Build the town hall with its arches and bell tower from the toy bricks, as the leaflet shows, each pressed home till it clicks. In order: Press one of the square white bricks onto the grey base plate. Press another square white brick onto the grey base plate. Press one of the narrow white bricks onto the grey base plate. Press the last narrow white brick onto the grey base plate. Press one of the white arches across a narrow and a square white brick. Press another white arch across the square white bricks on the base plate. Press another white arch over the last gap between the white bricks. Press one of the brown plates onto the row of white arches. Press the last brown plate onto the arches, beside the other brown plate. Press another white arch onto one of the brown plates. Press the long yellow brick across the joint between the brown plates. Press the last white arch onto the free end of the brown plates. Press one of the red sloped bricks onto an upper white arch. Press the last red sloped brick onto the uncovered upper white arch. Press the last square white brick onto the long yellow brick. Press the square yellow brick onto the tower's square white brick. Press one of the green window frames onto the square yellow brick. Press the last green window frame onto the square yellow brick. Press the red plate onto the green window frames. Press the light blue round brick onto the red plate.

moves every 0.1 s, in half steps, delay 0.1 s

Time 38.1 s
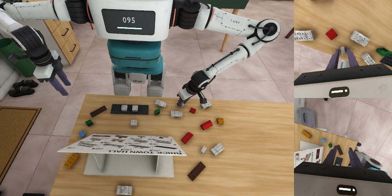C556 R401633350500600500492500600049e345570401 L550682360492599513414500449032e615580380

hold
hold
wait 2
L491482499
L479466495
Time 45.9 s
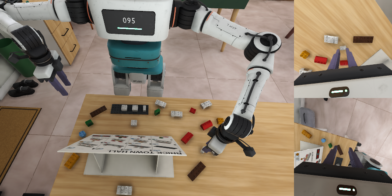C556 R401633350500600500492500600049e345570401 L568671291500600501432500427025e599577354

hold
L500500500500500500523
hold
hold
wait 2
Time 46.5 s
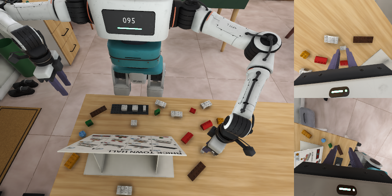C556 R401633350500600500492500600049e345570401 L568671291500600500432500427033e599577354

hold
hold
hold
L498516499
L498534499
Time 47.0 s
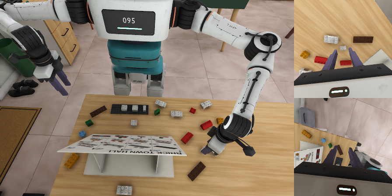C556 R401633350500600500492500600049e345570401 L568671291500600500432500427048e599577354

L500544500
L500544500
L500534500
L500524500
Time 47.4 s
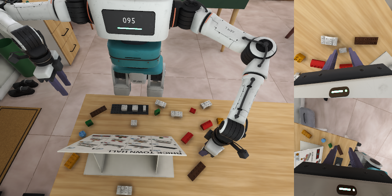C556 R401633350500600500492500600049e345570401 L567680291500600500432500427048e597581352

L500512500
hold
hold
L500500500500498500460
L500500500500498500460
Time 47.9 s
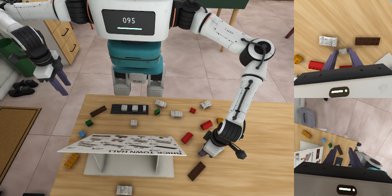C556 R401633350500600500492500600049e345570401 L567683291500600500432500427048e597583352

L500500500500500500460
hold
hold
L500500500500500500469
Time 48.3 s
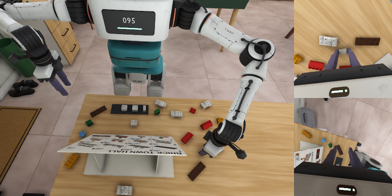C556 R401633350500600500492500600049e345570401 L567683291500600500432500427031e597583352

hold
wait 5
L496480502e505484503
L492460504500502500500e508476506
L484442509500512500500e512474511
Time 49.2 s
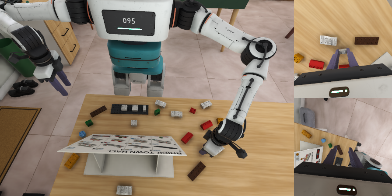C556 R401633350500600500492500600049e345570401 L567680291500600500432500427030e597581352

L470434516500526500500e511472509
L449436526500536500500
L431442535502540501500
L422454541503544499500
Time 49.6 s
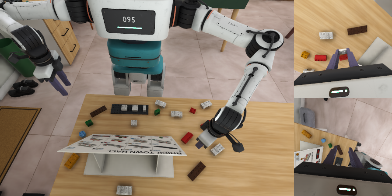C556 R401633350500600500492500600049e345569401 L558666296500600499418499443030e600575354

L416464542503548499500
Re500502500 L412474545500550500500e480484479
L411480546502550501500
L410486548502550501500
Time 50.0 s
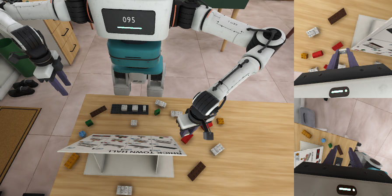C556 R401633350500600500492500600049e345570401 L539658305501600499403500477030e597572351

L410490548502552501500
L410494548502554501500e459494465
L411496546502554501500e446490462
Re501506498 L411498546500554500500
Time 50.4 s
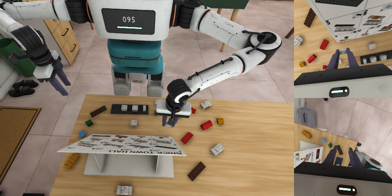C556 R401633350500600500492500600049e345570401 L519656316500600500402500517030e588571344

L408500547500554500500
L408502547501554503500
L410506548501554503500
L409504545501554503500
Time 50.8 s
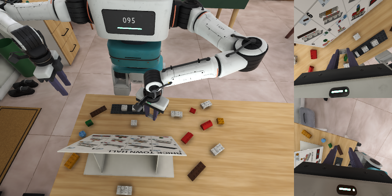C556 R401633350500600500492500600049e345570400 L499657327500600500417500556030e573570335

L408506547500554500500
L410510548500552500500
L411512546499550502500
L411516546501550503500
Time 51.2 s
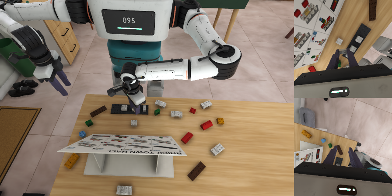C556 R401633350500600500492500600049e345570400 L479658337501600500447501585030e554572329

L412522545502548501500e405514499
L415530544500546500500
L419538542499544502500
L431546535501540503500
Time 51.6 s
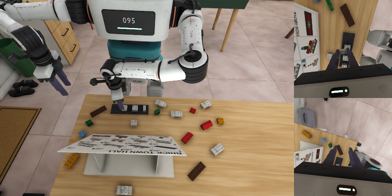C556 R401633350500600500492500600049e345570400 L460664347501600500481500598030e532576329

L448552528501532503500
L469550518499522502500
L483544508499512502500
L494530501
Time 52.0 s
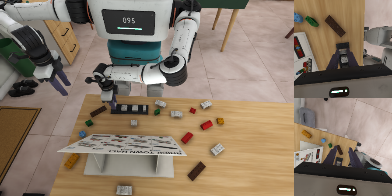C556 R401633350500600500492500600049e345570400 L450675353500600500503500600030e519584332

L500518500
L500510500
L500508500
hold
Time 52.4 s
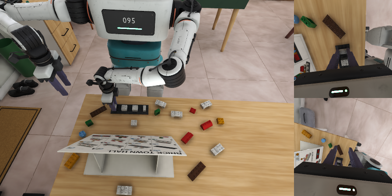C556 R401633350500600500492500600049e345570401 L449679353500600500504500600030e518587333

hold
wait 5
L501502498
L501504498
L500506500
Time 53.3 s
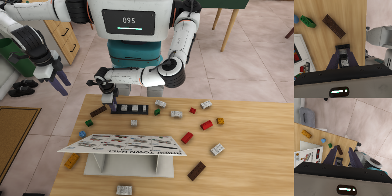C556 R401633350500600500492500600049e345570401 L449680352500600500503500600030e518587333

L500506500
L500506500
L500508500
L500512500
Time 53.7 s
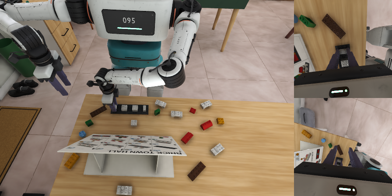C556 R401633350500600500492500600049e345570401 L449680352500600500504500600030e518588333

L500512500
hold
hold
L500506500
L500502500
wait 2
L500502500500500500511
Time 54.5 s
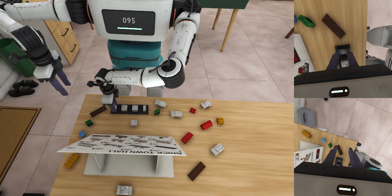C556 R401633350500600500492500600049e345570401 L449681352500600500504500600030e518588333

hold
hold
hold
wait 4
L512484501e509482494
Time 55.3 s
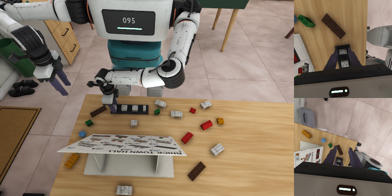C556 R401633350500600500492500600049e345570401 L449681352500600500504500600041e517588333

L526468501500504500500
L544466503501522503500
L559472506501542503500
L568476507502556504500
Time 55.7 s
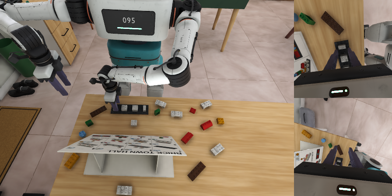C556 R401633350500600500492500600049e345570401 L455676353499600500511500599041e523584331

L571480509502564504500
L571486509502566504500e570470492
L569490508503566502500
L568490507503564502500
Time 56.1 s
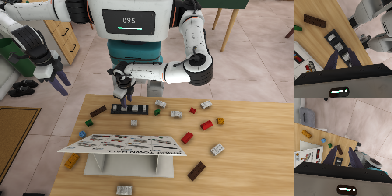C556 R401633350500600500492500600049e345570401 L470672355496600502554501584041e539577328

L565490507505564503500
L567492509506566502500
L567492509504566501500
L567494509504566501500e553476511
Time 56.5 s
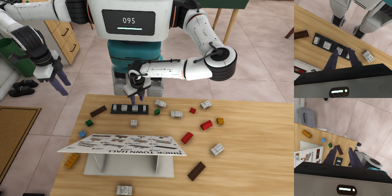C556 R401633350500600500492500600049e345570401 L485669356495600507588501547041e554573329

L569494508506566499500
L572496507506566499500
L575498507506564499500
L574500509506560499500
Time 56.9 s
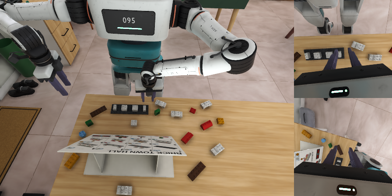C556 R401633350500600500492500600049e345570401 L501668358500599512600500499041e566568332

L568502507504554498500
L555510504503538499500
L541516503501522498500
L522512503501510498500e505496503
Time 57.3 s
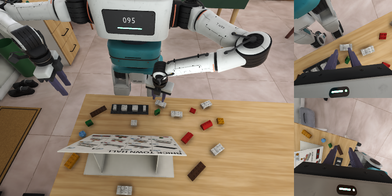C556 R401633350500600500492500600049e345570401 L515669359505599514592501461041e577567337

Le500498500
hold
hold
L500500500500500500539
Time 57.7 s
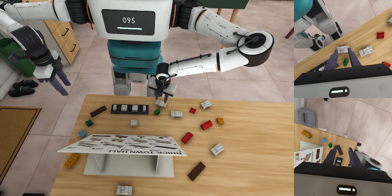C556 R401633350500600500492500600049e345570401 L518670360506599514590500457041e578567337

hold
hold
hold
hold
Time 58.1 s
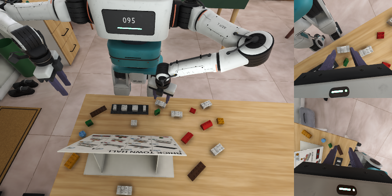C556 R401633350500600500492500600049e345570401 L518670360506599514590500457071e578567337

hold
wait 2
L500516500e503520499
L500534500e503542499
L503544499e499542497
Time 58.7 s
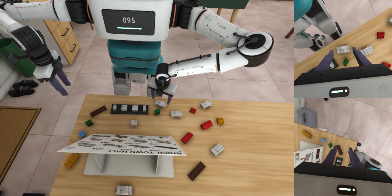C556 R401633350500600500492500600049e345570401 L518672360506599514590500457080e578569337

L501544498e497532498
L500534500e496530499
L499524502e499528502
L500512500e503514502
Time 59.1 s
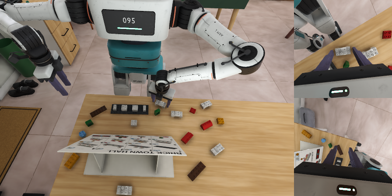C556 R401633350500600500492500600049e345571401 L518681360507599515590500457080e578577337

Le503504502
hold
hold
L500500500500500500460
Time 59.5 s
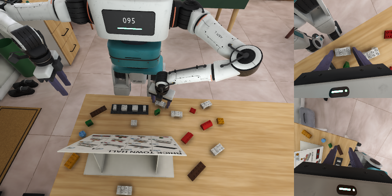C556 R401633350500600500492500600049e345570401 L518682360506599514590500457080e578579337

L500500500500500500460
L500500500500500500460
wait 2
L500500500500500500460
L500500500500500500490
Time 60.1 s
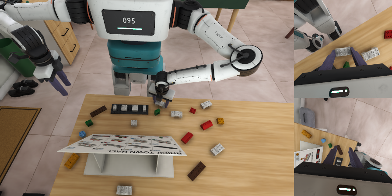C556 R401633350500600500492500600049e345570401 L518682360506599514590500457062e578579337

L500500500500500500490
L500500500500500500490
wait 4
L496480499
L489458498500498500500
L471446493500488500500
L451446487500476500500
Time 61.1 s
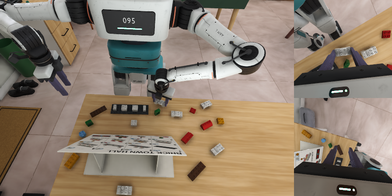C556 R401633350500600500492500600049e345570401 L516676359506599514591500459062e578576337

L425458479501468498500
L409474475501464498500
L407490476500464500500
L417502480499468502500e436510481
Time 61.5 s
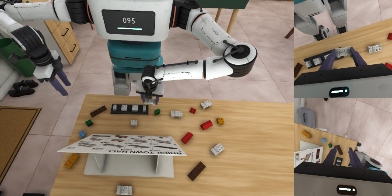C556 R401633350500600500492500600049e345570401 L499668355504599516598499482062e568574333

L439516483499480502500e448512487
L462526489499490502500
L482524495
L497516498
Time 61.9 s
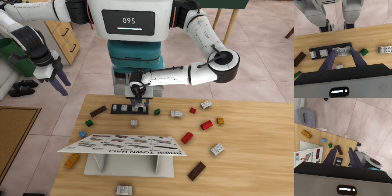C556 R401633350500600500492500600049e345570401 L487672352501599516600500496062e556577329

L501510498
L500508500
hold
hold
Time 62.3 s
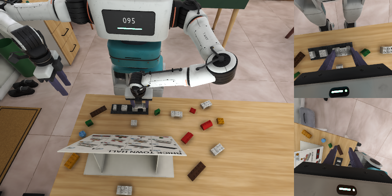C556 R401633350500600500492500600049e345570401 L487674352501599516600500496062e555579329

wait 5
L500502500500498500500
hold
L501504498
L501506498
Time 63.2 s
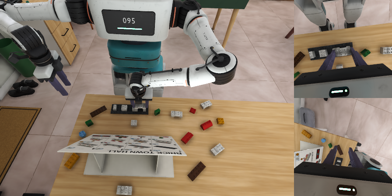C556 R401633350500600500492500600049e345570401 L487674352501599516600500497062e555579329

L500508500
L499512502
L499518502
L501522503
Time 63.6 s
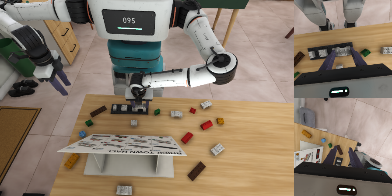C556 R401633350500600500492500600049e345570401 L487675351500599516600500497062e556579329

L501518503
L501514503
L501508503
L502502501
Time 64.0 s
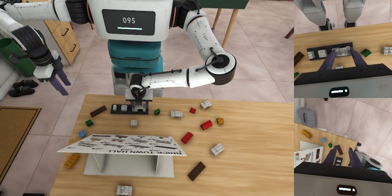C556 R401633350500600500492500600049e345570401 L487676351500599516600500497062e555580329

hold
hold
hold
L500502500500500500511
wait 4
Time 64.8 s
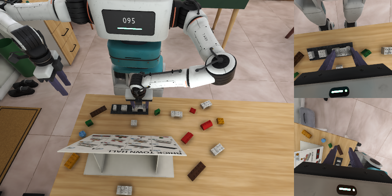C556 R401633350500600500492500600049e345570401 L487676351500599516600500497062e555580329

hold
hold
hold
L504482501
L512464501500498500500
